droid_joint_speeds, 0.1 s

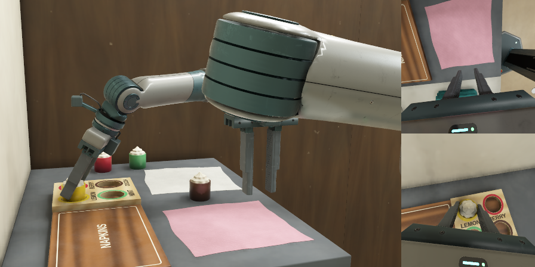R joints 91 3 -94 52 72 -65 47, 877 20 53, 49 6 -87, 13 -99 0, 54. L joints 100 37 -85 131 103 -93 33, 436 136 123, 0 0 -100, -87 -49 1, 37. Torso joints 617. Base. Camera 409 924 368, 17 -97 -18, -98 -18 1

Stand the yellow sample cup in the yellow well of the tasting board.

[0.00, 0.00, 0.00, 0.00, 0.00, 0.00, 0.00, 0.63, 0.00, 0.00, 0.00, 0.00, 0.00, 0.00, 0.00, 0.71, 0.000, 0.000, 0.000, 0.00]
